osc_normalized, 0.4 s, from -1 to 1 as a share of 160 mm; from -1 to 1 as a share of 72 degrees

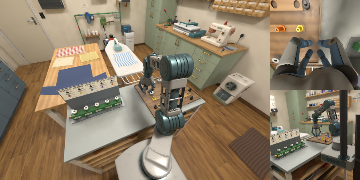R 509 -176 105, 0 1 -100, 69 72 1, 29, tips 0 -24 157, 24 0 158, 0 24 157, -24 0 157. Base. Head -23 46. Camera 14 131 704, 64 -27 -72, -39 -92 0

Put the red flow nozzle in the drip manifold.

[-0.084, -0.581, -0.018, 0.000, 0.000, 0.000, 0.63, 0.000, 0.000, 0.000, 0.000, 0.000, 0.000, 0.000, 0.000, 0.000, 0.000, 0.000, 0.000, 0.000, 0.000, 0.000, 0.000, 0.000]
